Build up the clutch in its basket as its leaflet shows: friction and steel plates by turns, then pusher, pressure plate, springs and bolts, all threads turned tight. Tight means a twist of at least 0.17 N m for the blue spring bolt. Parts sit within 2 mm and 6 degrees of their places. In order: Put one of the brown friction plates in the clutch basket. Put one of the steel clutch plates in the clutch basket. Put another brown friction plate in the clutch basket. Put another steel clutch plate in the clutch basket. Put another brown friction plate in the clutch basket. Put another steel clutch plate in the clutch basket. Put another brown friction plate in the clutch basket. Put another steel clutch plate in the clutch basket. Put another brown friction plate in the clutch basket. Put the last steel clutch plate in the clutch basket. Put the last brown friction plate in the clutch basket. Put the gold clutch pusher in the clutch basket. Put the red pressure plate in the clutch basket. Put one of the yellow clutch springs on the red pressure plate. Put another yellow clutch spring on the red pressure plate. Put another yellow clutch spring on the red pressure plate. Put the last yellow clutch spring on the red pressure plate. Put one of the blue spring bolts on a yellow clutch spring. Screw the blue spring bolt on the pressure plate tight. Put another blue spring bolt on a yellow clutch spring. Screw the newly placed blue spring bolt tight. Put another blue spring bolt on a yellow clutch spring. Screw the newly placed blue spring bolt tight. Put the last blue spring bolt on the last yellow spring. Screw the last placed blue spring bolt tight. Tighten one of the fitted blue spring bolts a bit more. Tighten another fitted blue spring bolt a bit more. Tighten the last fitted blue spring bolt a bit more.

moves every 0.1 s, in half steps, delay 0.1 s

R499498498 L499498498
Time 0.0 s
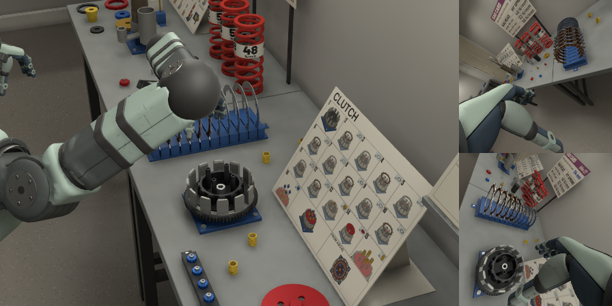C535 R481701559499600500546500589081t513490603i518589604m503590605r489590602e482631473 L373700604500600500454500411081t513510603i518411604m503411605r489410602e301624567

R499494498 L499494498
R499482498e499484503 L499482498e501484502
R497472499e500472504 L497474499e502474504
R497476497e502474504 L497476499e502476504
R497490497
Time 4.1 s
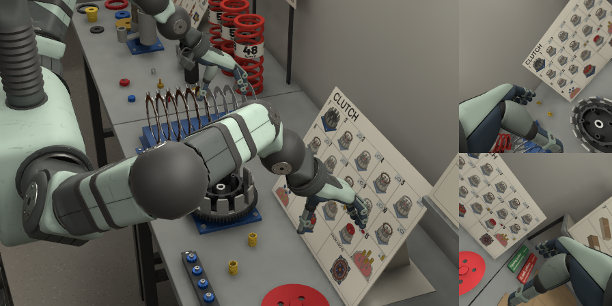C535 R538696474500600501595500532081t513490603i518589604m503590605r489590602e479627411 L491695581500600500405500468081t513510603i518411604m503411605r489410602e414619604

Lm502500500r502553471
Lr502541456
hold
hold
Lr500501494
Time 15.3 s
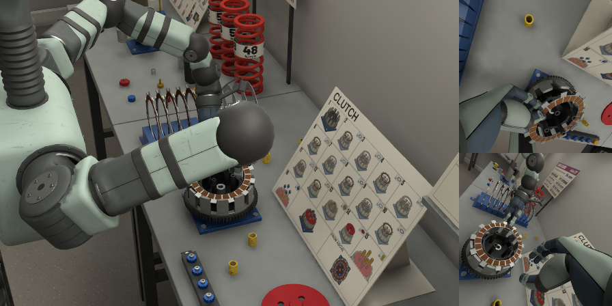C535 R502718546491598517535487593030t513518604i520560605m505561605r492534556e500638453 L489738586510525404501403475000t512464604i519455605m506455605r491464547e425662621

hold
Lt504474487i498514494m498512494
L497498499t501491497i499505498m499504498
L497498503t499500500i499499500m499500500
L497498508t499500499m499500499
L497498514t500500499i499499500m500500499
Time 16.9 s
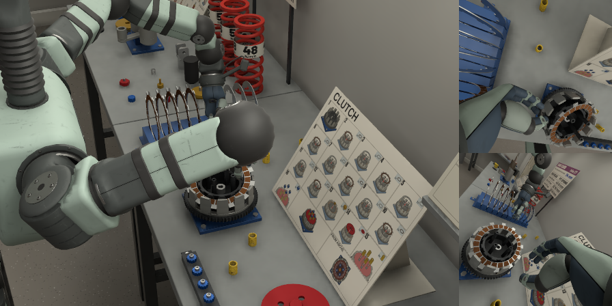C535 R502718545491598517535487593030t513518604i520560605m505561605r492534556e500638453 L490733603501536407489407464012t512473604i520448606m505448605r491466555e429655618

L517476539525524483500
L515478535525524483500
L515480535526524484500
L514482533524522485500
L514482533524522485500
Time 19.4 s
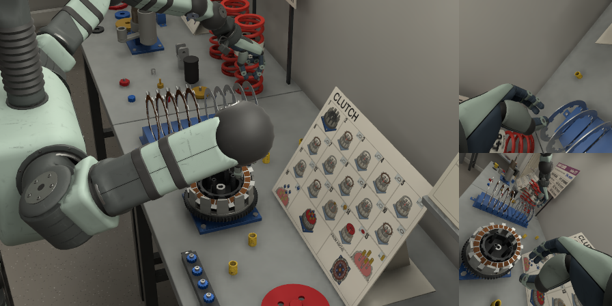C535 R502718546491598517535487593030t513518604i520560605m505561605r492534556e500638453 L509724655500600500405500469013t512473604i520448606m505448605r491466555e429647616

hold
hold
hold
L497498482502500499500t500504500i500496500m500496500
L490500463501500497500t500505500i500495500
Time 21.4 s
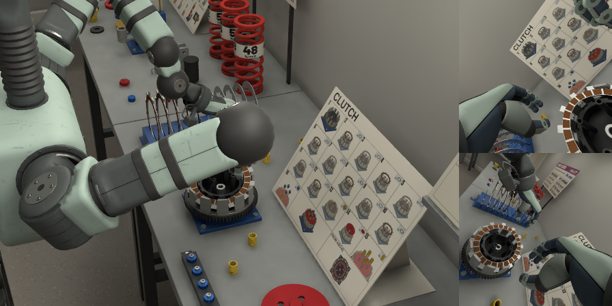C535 R502718545491598517535487593030t513518604i520560605m505561605r492534556e500638453 L496728586518598504407518468022t512478604i520443606m505444605r491466555e428633609

hold
L497498499
hold
L499502498
L498514496503500501500
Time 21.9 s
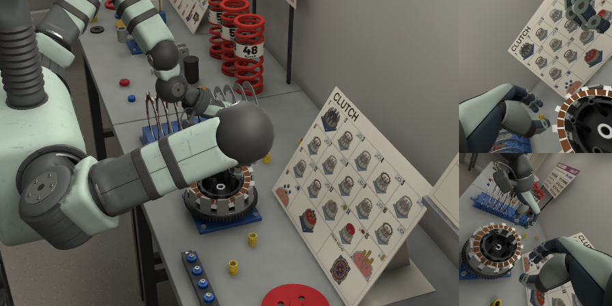C535 R502718545491598517534487593030t513518604i520560605m505561605r492534556e500638453 L496728585518598504407518468022t512478604i520443606m505444605r491466555e431633608

L498526496e520522502
L499530498503500501500
L497530499
L497524497
L499514498
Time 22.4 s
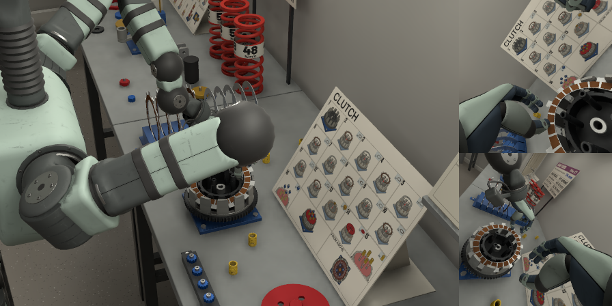C535 R502718545491598517535487593030t513518604i520560605m505561605r492534556e500638453 L495736585516598506407518468022t512478604i520443606m505444605r491466555e436638608

L499508498
L497508499
L497508499
L499508498
hold
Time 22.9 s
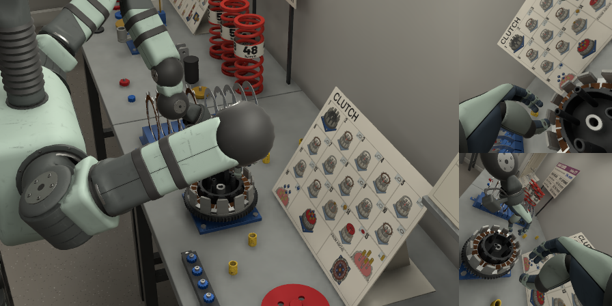C535 R502718545491598517535487593030t513518604i520560605m505561605r492534556e500638453 L495739585516598506407518468022t512478604i520443606m505444605r491466555e436640609

hold
hold
hold
L497484499501500502500
L498466501t501498500i500503500m500501500
L491450510499500503500t501495500i500505500m500504500
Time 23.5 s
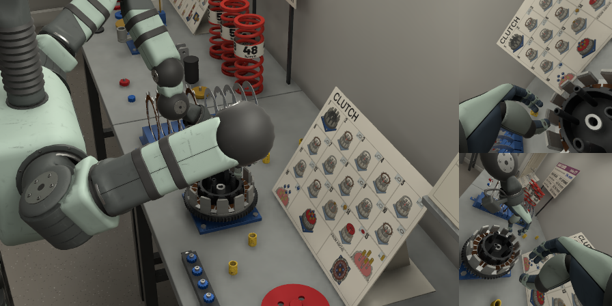C535 R502718545491598517535487593030t513518604i520560605m505561605r492534556e500638453 L495738585516599506407517469022t512478604i520443606m505444605r491466555e437639608

L485442526498500505500t501491498i500505499m500503499
L479436546498500505500t500499500i500502499m500500501
L477434562500500504500t500501500i500501500m500500501e401486532
L485446576498500505500t501492498i499505499m500505499r500500499
L498458586498500505500t500501501i500500501m500502500r500500501
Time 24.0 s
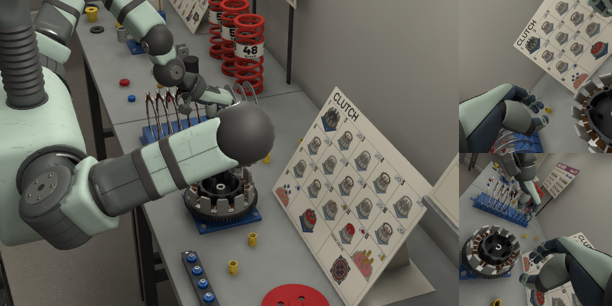C535 R502718545491598517534487593030t513518604i520560605m505561605r492534556e500638453 L491722595513599505406513469014t513474604i520448605m505446606r491466555e417631613

L508468590499500507500t500499500i500501500m500502499r500500501
L514474592499500507500t499504502i501497501m500499501r500500501
L517480591500500504500
L519486590500500504500t500501500
L524492592500500504500
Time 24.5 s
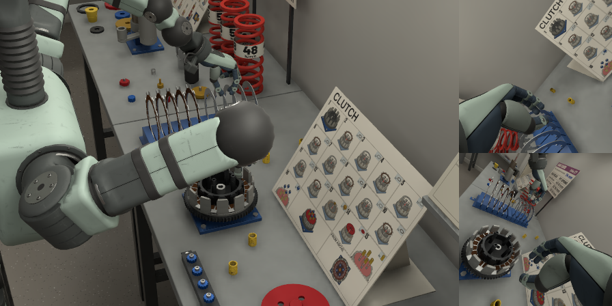C535 R502718545491598517535487593030t513518604i520560605m505561605r492534556e500638453 L494714620507600503405508469012t513473605i520449606m505448605r491466556e405634617

L530500589500500504500
L537512584500500504500
L542520578500500504500
L542528567500500504500
L537532556499500503500
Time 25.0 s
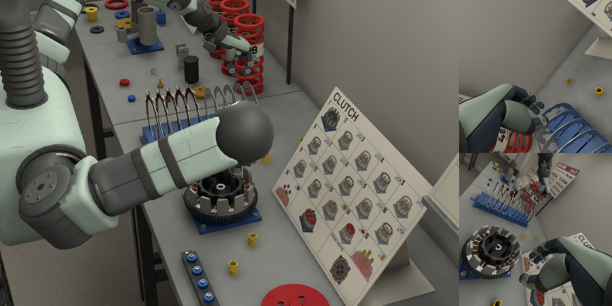C535 R502718546491598517535487593030t513518604i520560605m505561605r492534556e500638453 L503716645502600501405502469012t513473604i520448606m505448606r491466556e417638617

L527530536
L513526520
L503512507
L500500500
hold
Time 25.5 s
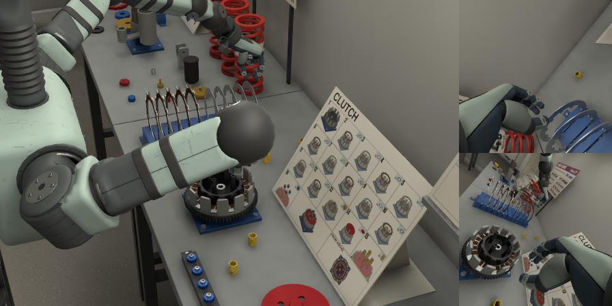C535 R502718546491598517535487593030t513518604i520560605m505561605r492534556e500638453 L509724655500600500405500469012t513473604i520448606m505448606r491466556e428647616

L498498496
L498500496
L497512499
L496524502
L496528502500498500500
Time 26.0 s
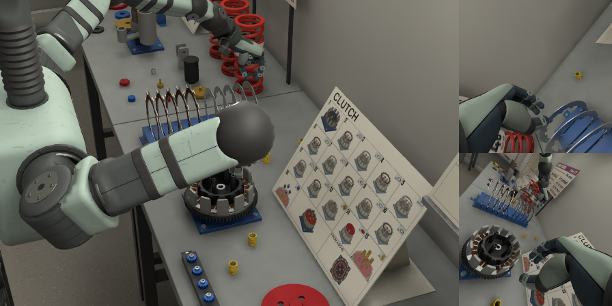C535 R502718545491598517535487593030t513518604i520560605m505561605r492534556e500638453 L509726655500600500405501469012t513473604i520448606m505448606r491466556e429647616

L497526499i500503500m500503500
L499516498t500496501i500506500m500506500
L498506496i500507500
Lt500496500i500507499m500506499
L498498496t500494499i500506499m500505499
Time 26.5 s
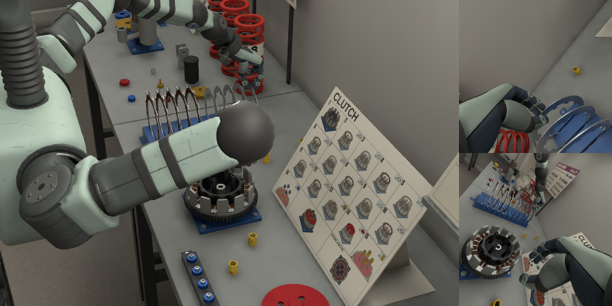C535 R502718546491598517535487593030t513518604i520560605m505561605r492534556e500638453 L509732656500600500405500468005t513471605i520453606m505453606r491466556e430651617

Lt500494500m500504500
Lt500498500i499501500m500501500
Lt501486494i497507497m499506496r500500498
Lt503474486i496513494m499512492
Lt505467479i495517490m498515489r500500497
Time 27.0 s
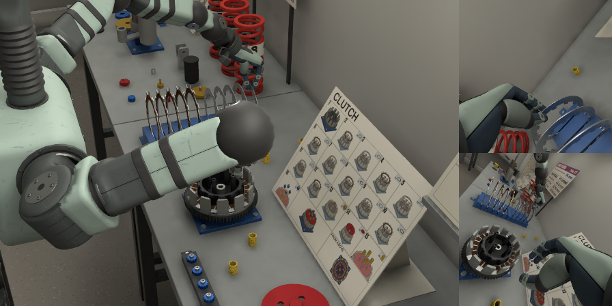C535 R502718545491598517535487593030t513518604i520560605m505561605r492534556e500638453 L509732655500600500405500468000t513467605i520457606m505457605r491466556e430651617

Lt505468480i495516491m499515490
Lt505468481i493516492r500500498
Lr500500498
Li495517491m498515491r500500498
hold
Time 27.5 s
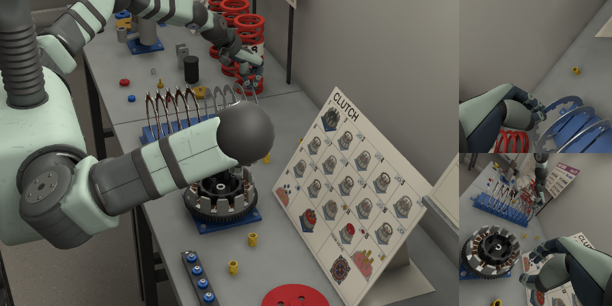C535 R502718545491598517535487593030t513518604i520560605m505561605r492534556e500638453 L509732655500600500405500468000t513466604i520458605m505458604r491466552e430651617

L497488497r500500498
L497470497
L498454496
L498444496r500499498
L503440486
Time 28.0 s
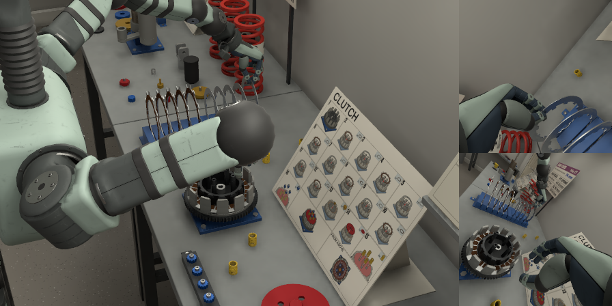C535 R502718546491598517535487593030t513518604i520560605m505561605r492534556e500638453 L509727655501600500405501468000t513466604i520458605m505458604r491466549e429648616

L507442466e498470490
L515444443e501468487
L522444425r500499499e506460478
L524440414e509458474
L518440410
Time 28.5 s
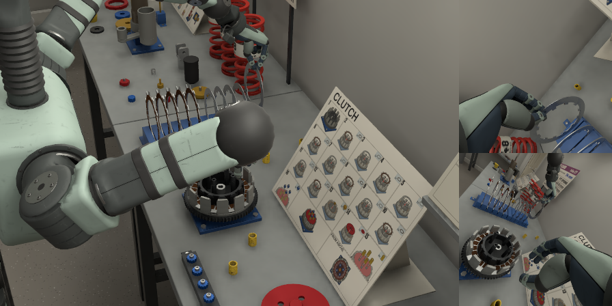C535 R502718546491598517535487593030t513518604i520560605m505561605r492534556e500638453 L514710642501600500405501469000t513466604i520458605m505458604r491465547e427635611

L505450421497496503500
L494464446492492506500
L485476461484486509500
L479480466479478511500
L470480467477474512500
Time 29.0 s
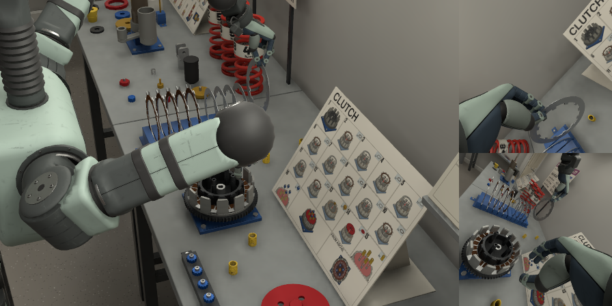C535 R502718545491598517535487593030t513518604i520560605m505561605r492534556e500638453 L513699625496600492408493461000t513466604i520458605m505458604r491464547e426627607

L464482468477474512500
L460490467475474513500
L459496465475474513500
L461502465475476513500
L466506467477476512500
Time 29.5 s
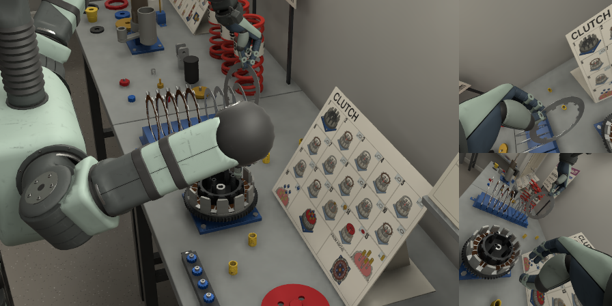C535 R502718545491598517534487593030t513518604i520560605m505561605r492534556e500638453 L504697617489595469421473445000t513466604i520458605m505458604r491464547e423625607

L469510468477474512500
L470514467476474515500
L470516467476474515500
L470520467475474513500
L470522467475474513500
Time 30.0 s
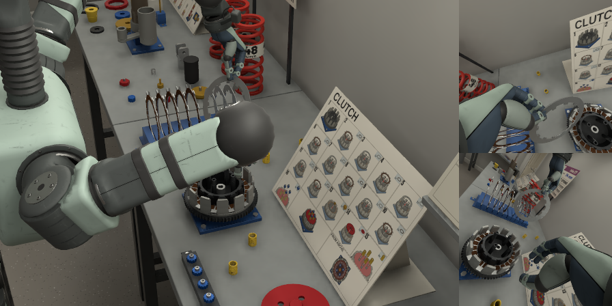C535 R502718545491598517535487593030t513518604i520560605m505561605r492534556e500638453 L496700607489583446441451436000t513466604i520458605m505458604r491464547e420627609

L470524465477476512500
L472528464477476512500
L474530465475474513500
L478532468475474513500
L481534471475474513500
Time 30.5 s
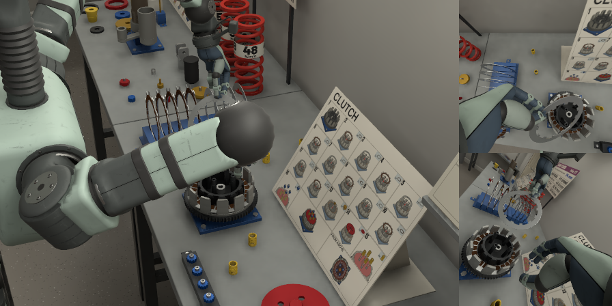C535 R502718545491598517535487593030t513518604i520560605m505561605r492534556e500638453 L488707597496567426464430438000t513466604i520458605m505458604r491464547e416633615

L484536472475474513500
L485538471477476512500
L489540474477476512500
L492544475475474513500
L495546478475474513500
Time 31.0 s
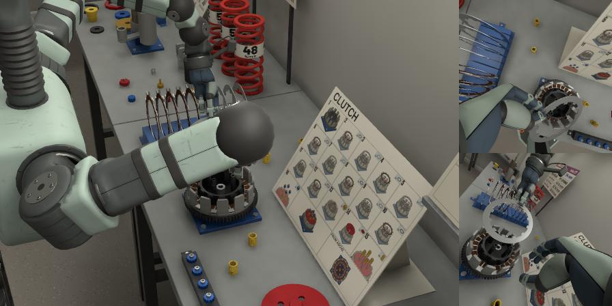C535 R502718546491598517535487593030t513518604i520560605m505561605r492534556e500638453 L485717590508548413488414451000t513466604i520458605m505458604r491464547e414643620

L496546480477474512500t504469482r500499500
L497540484481478511500
L498530486483484507500
L500518491491488504500
L498508496496494502500
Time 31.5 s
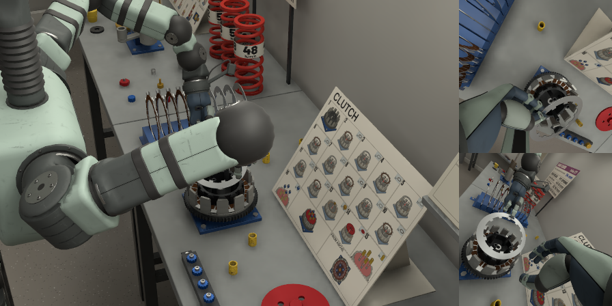C535 R502718546491598517535487593030t513518604i520560605m505561605r492534556e500638453 L485728585523531408507405469000t513466604i520458605m505458604r491464547e414653623

hold
hold
hold
L502508499499502498500
L504520500498502496500
